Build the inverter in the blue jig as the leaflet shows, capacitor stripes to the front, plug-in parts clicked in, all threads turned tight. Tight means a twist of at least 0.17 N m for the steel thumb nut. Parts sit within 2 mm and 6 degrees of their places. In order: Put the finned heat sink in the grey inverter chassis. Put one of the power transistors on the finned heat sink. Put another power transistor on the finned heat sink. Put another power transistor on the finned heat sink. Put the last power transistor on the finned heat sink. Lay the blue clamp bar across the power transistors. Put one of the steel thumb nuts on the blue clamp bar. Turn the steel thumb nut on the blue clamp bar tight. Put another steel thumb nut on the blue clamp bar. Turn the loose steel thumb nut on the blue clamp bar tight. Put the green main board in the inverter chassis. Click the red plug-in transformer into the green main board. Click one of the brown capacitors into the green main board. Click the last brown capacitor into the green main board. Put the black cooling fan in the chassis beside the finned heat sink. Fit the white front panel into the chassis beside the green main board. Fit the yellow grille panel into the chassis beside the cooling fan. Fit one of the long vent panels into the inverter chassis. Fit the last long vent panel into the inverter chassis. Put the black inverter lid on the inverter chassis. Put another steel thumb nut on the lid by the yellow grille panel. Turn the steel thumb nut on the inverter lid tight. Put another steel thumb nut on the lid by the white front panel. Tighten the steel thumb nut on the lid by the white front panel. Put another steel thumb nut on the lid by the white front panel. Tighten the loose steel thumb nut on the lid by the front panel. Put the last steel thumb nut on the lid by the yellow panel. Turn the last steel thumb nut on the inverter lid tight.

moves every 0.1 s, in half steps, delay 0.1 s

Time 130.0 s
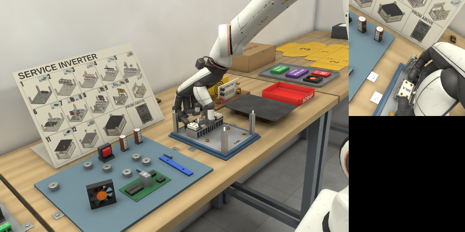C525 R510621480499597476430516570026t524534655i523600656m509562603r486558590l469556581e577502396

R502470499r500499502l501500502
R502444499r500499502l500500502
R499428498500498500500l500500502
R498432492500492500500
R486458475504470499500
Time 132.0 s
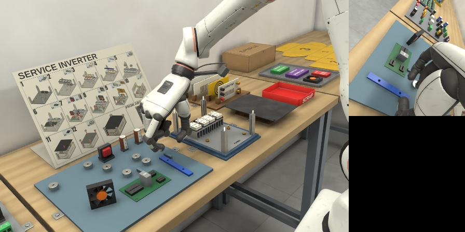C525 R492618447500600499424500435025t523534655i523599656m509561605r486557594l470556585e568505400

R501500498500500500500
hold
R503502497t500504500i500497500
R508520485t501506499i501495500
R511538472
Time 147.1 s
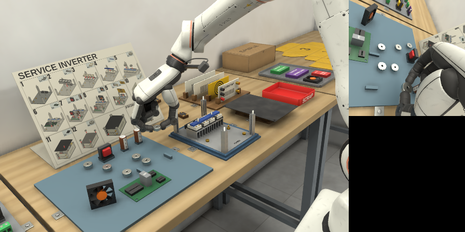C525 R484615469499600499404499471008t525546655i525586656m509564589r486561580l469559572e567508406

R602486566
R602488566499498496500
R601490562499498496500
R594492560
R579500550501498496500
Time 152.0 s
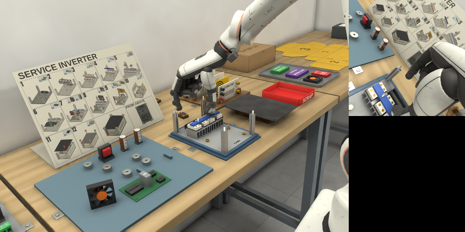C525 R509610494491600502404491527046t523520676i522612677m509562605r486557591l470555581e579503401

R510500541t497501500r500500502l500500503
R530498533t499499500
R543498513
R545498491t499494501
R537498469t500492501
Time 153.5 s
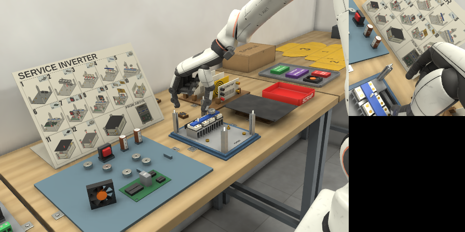C525 R509610500491600501404491527043t524523677i521613678m509562605r486557594l469556585e578505406

R548498492t495495500
R539498470t497492500
R520500455t501492501
R494502452t505492501
R473504458t508496501
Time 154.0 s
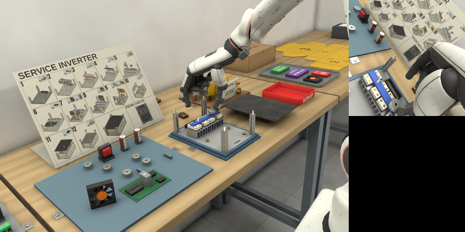C525 R517610496490599502404490527048t514518676i521613678m509562605r486557594l469556585e581503402

R458504479t509501501
R455500503t507505500
R468498526t503506500
R486498539501500502500t500505500
R510500541t497503500
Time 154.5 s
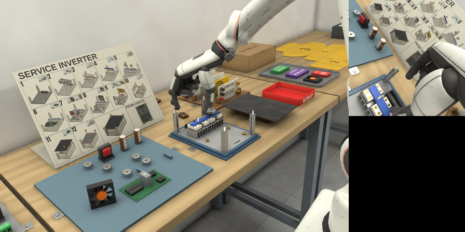C525 R508610496491600501404491527048t526518677i521613678m509562605r486557594l469556585e579504403

R530498533
R543498513t497499500
R548498492t496495500
R537498471t498492500
R520502453t501490500
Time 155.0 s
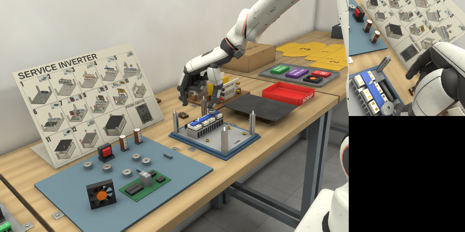C525 R516610501490599502404489527041t518525676i521613678m509562605r486557594l469556585e580505406

R494502450t505491501
R473502458t508495501
R458502479t508501501
R454500501t505505500
R467500524t501505500
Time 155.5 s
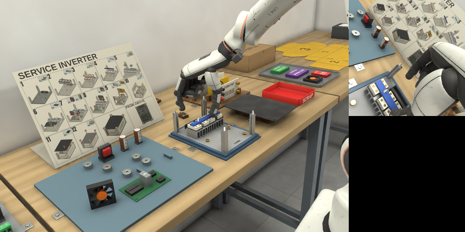C525 R511610493490599502404490527052t523514677i521613678m509562605r486557594l469556585e580503400

R486498539t498504500
R510498541t497503500
R531498535t493502500
R544498514
R548498492t496495500
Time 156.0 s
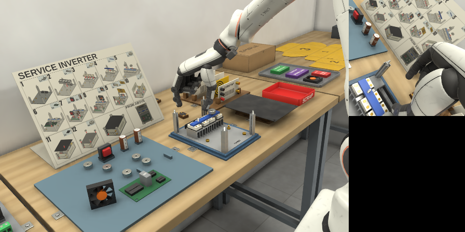C525 R511610502490599502404490527041t522525677i521613678m509562605r486557594l469556585e578506407

R537498471t499493500
R520502455t502492500
R494502450t505493500
R473502458t507497500
R458502479t508502501
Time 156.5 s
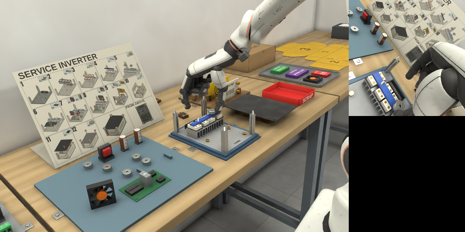C525 R516610494490599503404490527052t517514676i521613678m509562605r486557594l469556585e581503401

R453500503t505505501
R466500526t503505500
R486498539t500504500
R510498541t497502500
R530498533
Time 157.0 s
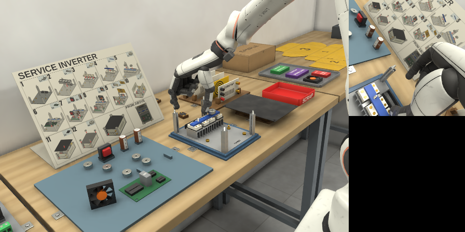C525 R508611499490600502404490527046t524520677i521613678m509562605r486557594l469556585e578505405

R544498514
R548498492t496494500
R539498468t498492500
R520502453t501491500
R494502450t505492500
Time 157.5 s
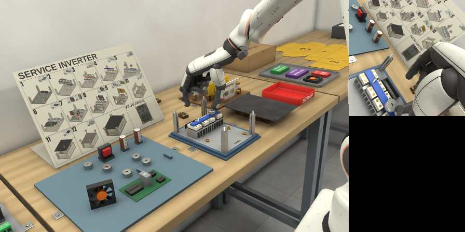C525 R517610499489599503404489527045t515521676i521613678m509562605r486557594l469556585e581504404

R471502458t507496501
R459502481t507501501
R455500503t505505501
R467498524t501505500
R486498539t499505500
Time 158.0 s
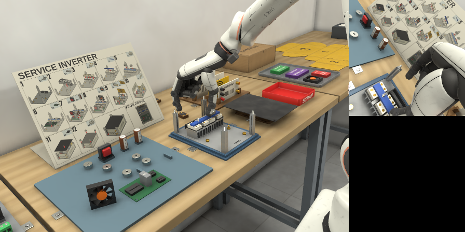C525 R509611494490600502404490527050t524516677i521613678m509562605r486557594l469556585e579503401

R510498541t497503499
R531498535t494502499
R544498514
R547498491t496495500
R539498468t498493501
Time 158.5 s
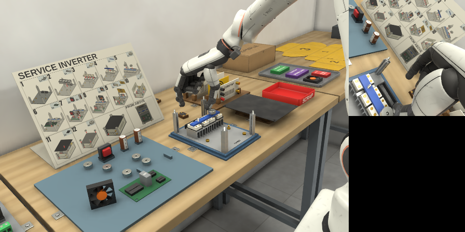C525 R514610502490599502404490527040t520526676i521613678m509562605r486557594l469556585e579506407

R521502457t501492501
R510502468t504492501
R503504482t507495501
R500502494t506499501
Rt503501500
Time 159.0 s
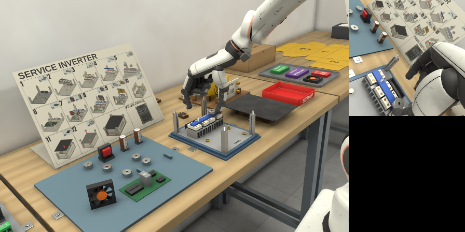C525 R518611496490599502404490527050t521516677i521613678m509562605r486557594l469556585e582503401

Rt500503500
Rt499504500
R493498491
R479498477
R464498477t500504499
R454498492t501506499
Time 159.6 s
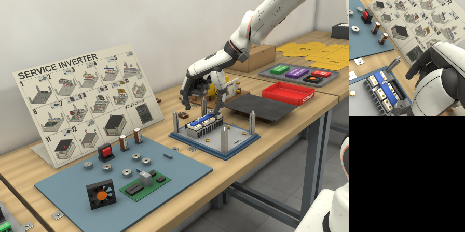C525 R516611494490599502404490527050t520516677i521613678m509562605r486557594l469556585e581503400

R459498516t500507499
R473498535
R498498542t499500500
R521498538t500498500
R538498522
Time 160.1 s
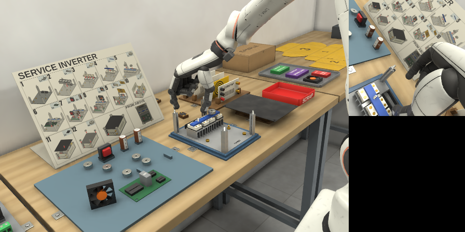C525 R508611499491600502404490527044t521522676i521613678m509562605r486557594l469556585e578505406

R546498501t499496501
R542498480t498492501
R530500460t500489501
R509502452t503490501
R484504453t507489501
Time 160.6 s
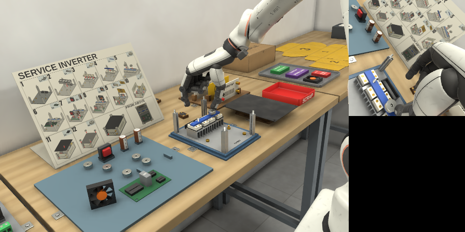C525 R517610499489599503404489527041t515525676i521613678m509562605r486557594l469556585e581504403

R463504467t509495501
R454502490t506500500
R461500515t502503500
R475498534t498505500
R497498540t497505500
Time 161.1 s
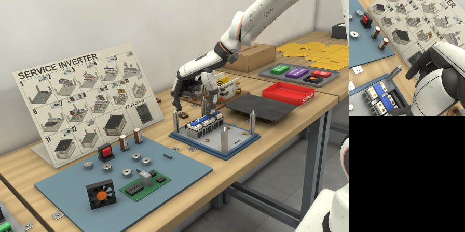C525 R509611494490600502404490527052t524514677i521613678m509562605r486557594l469556585e579503402

R522498540t493505500
R539498526t495502499
R549498505
R546498480t497495500
R532498460t500494501
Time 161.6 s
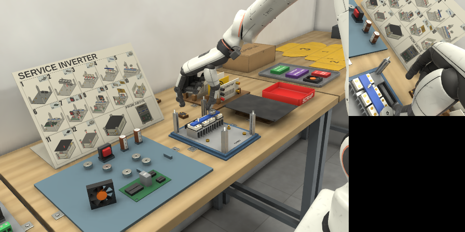C525 R514611502490599502404490527041t519525676i521613678m509562605r486557594l469556585e580505407

R517500460t502495501
R505502476t506495501
Rt505498500
Rt504500500
Rt501502500
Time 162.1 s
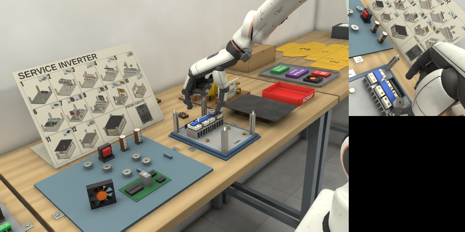C525 R518611496490599502404489527048t520518677i521613678m509562605r486557594l469556585e582503401

hold
Rt500503499i500497495
R504490499t500502499i501492485
R507482502t500501500i502489480
R511484501499500498500i502490484
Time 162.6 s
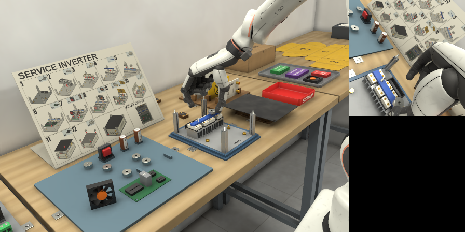C525 R519609496490599502404490527042t522520676i522605668m509562605r486557594l469556585e582503401

R514496498499500496500i502490493
R516506497498500494500i502490499
R518512497498500492500t500506496i500500499m500500499l501500499
R518516497498500492500t500503496i500499500m499500500l501500500
R515518496t500502496i500498500
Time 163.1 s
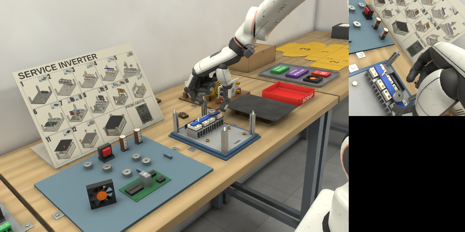C525 R523610496495600501404495527034t522523675i524594656m509562605r486557594l470556585e582503401

R510520497499500498500t500503492m500500501
R504518499499500498500t501510483
R500514500t502513484
R499510498t502510489
Rt501507496
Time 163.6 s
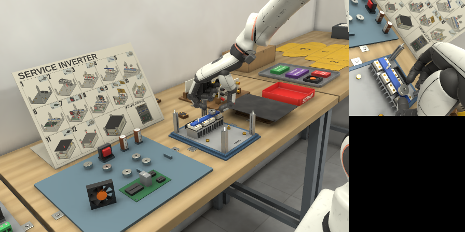C525 R525615495497600500404497527020t523535657i525591657m509562606r486557594l470555585e582503403

Rt501505499
Rt500504500
Rt500501499i500498499m500500499l500500499
Rt500501500i500498500m499500500l500500499
Rt500504500i500495500l500499500
Rm500500501l500500501
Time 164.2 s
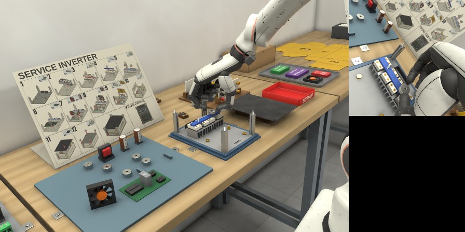C525 R525616495497600500404497527013t524541655i525590656m509561605r486557594l470556584e582504403

Rt500504500i500495500
Rt500503500i501494500
Rt500503500
Rt500503500i501494500
Rt501503498i501495497m500501499l500500499
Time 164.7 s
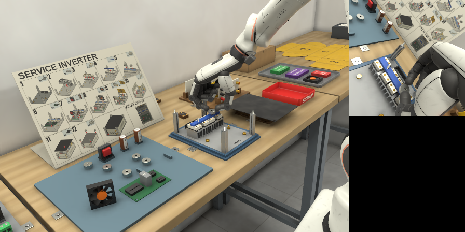C525 R525616495496600500404497527006t524546655i525584658m509561606r486557594l470555585e582504403

Rt501513493i502486492m500500496r500500497l501500496
Rt503522488i505478486m500499495r500500496
R502500499500504500500t503525487i505476485m500500495r500500496l501501496
R504500499500530500500t504527486i506474484m500500495r500500496l501501496
R504500499500556500500m500500495r500500496
R504498499502562499500m500500496r500500496l501501497
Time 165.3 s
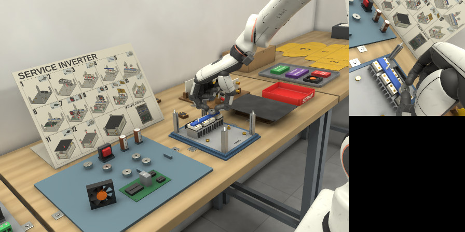C525 R525616495497600500407497537005t523546655i525584657m509562599r486557589l470556580e582503400

R504498499502550499500m500500496r500501496l500501497
R504500499502536499500m500500496r499501496l500501497
R504500499502530499500m500500496r499501496l500501497
R504500499502528499500
R504500499500528500500m500501497r500501497l500501497
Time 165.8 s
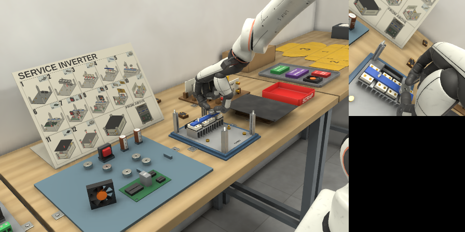C525 R525616495497600501431497573005t523546655i525583657m509561592r486558583l470558575e583500390

R504500499500530500500
R504500499502528499500m500502498r500502498
R503500497501524498500
R503500497499524498500
R503500497500524500500r499502499l500501500
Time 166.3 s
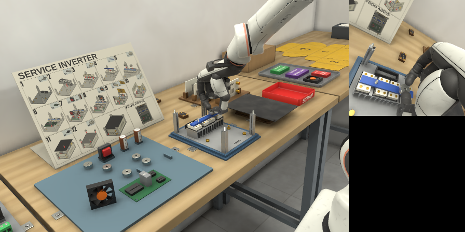C525 R525616495498600502452497588006t522546655i525583657m509563589r486559580l469559572e583499386

R503500497500524500500
R503500497500524500500
R503500497500524500500
R505500496500524500500
R505500496500530500500
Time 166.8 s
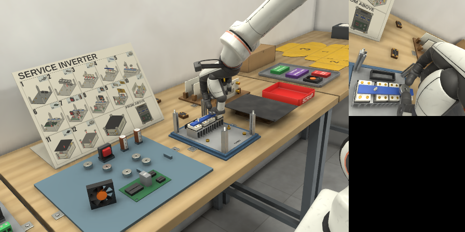C525 R526616495499600503473497596006t522546655i525583657m509564589r485561579l468560572e583499385

R505500496499542498500
R503500497499548498500
R503500497500548500500
R505500496500538500500
R505500496500520500500
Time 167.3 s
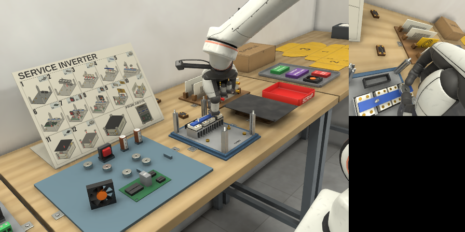C525 R526616495500600503509497600006t521546655i525584658m509564589r485561579l468560572e579500386

Rt509527486
hold
hold
R505500496498540499500
R505500494498576501500
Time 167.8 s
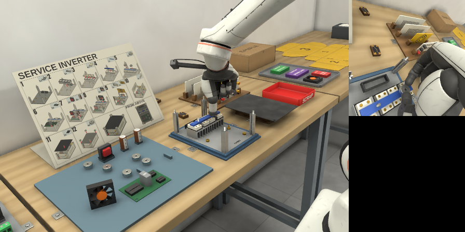C525 R526616495500600503516496599006t521546655i525584658m509564589r485561579l468560572e578500387

R502500493500568500500
R503500495499536498500
hold
hold
R504500493500542500500
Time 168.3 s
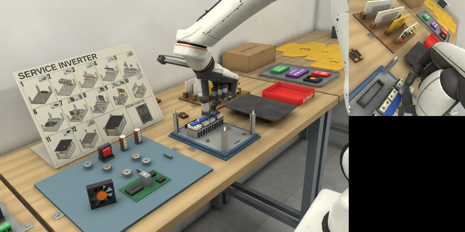C525 R526616495502600503555497583006t520546655i525583658m509564589r485561579l468560572e570503394

R504500493500582500500
R502502493500568500500
R502502491498530501500t513527485i506475484
hold
hold
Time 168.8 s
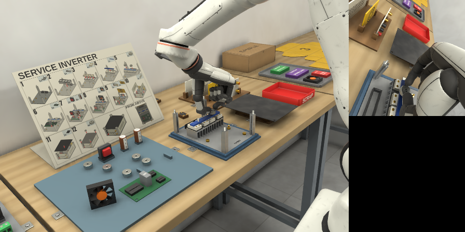C525 R526616495503600502584496554006t518546655i525583658m509564589r485561579l468560572e562507402

Rt509519491i503483491
Rt503505498i501496498
Rt500499500i500501500
Rt500498500i500502500
Rt498497500i500503500
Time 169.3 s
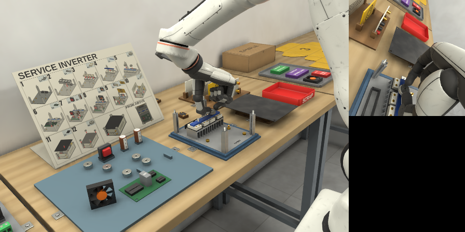C525 R526616494503600502585497553006t520547655i525584658m509564589r485561579l468560572e562507402

Rt499496500
Rt501493500i499508500m500499504r500499502l500499502
Rt503494500i499508499m500498509r501495505l501497506
R502498499t505497500m500498512r500497509l501498505
Rm500499510r500499505l501498507
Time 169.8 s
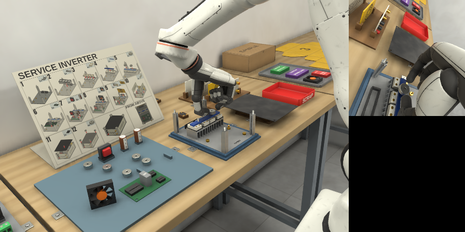C525 R526616493503600501585497553017t520539655i524593657m509562595r486558583l469558576e562508402

Rm500500507r500500504l500500504
Rm500501504r500500503l500500504
R499492498t501501500
R496474495i500499500r500500503l501500502
R483462484500498500500m500500501r500500503
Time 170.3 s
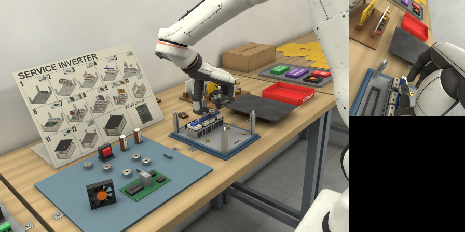C525 R526615493503600501585497553017t524540655i524594657m509562605r486557589l469557582e562507402

R457472465500496500500r500500503l501499501
R433492447500496500500r500500503l501499501
R419502436500494500500
R411504430498492501500l501499501
R411506428499492502500
